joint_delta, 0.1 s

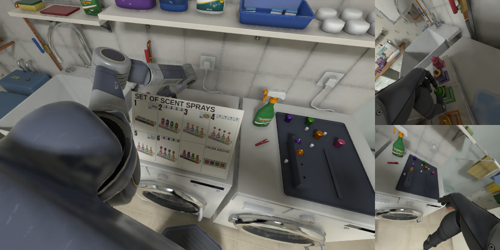R joints 96 49 -58 132 62 -101 11, 344 -341 255, 0 0 -100, 100 0 0, 96, tips 15 -12 123, 21 106 124, 4 106 125, -13 107 122, -28 104 102. L joints 50 84 -117 58 68 -84 127, 497 510 78, 0 0 -100, 37 -93 0, 11, tips 20 -28 106, 18 -65 108, 7 -45 69, -10 -41 62, -22 -41 55. Torso joints 672. Base. Head 39 52. Camera 92 48 677, 48 39 -79, 63 -78 0

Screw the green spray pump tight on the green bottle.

Rt500500500 L500500500500500500500489t500491498i502510498m500500499r500500500l501500499 B500500500
